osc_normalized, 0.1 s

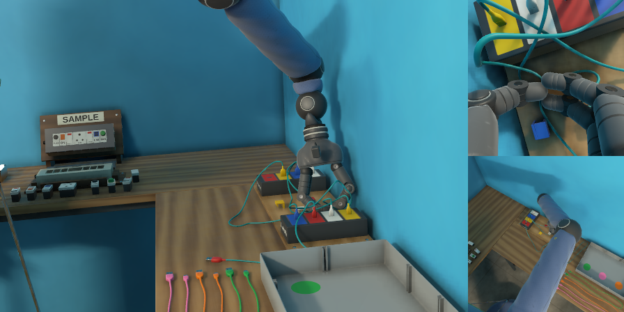R 892 -144 26, -2 -37 -93, -87 46 -17, 0, tips 0 -10 160, 15 4 161, -15 5 161. Base. Camera 340 -1481 537, 23 94 -24, 97 -25 -6

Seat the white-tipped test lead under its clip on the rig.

[0.000, -0.005, -0.005, 0.027, 0.019, -0.039, 1.00, 0.000, 0.000, 0.000, 0.000, 0.000, 0.000, 0.000, 0.000, 0.000, 0.000, 0.000, 0.000]
